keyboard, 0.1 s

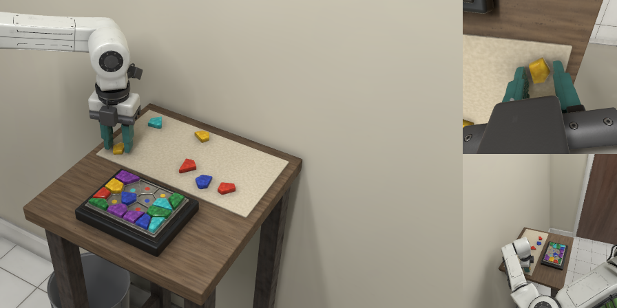R -211 811 1028, 0 100 1, -98 0 21, 34. Base. Camera 836, 3 63 78, 100 -4 0

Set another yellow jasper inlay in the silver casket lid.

> x16
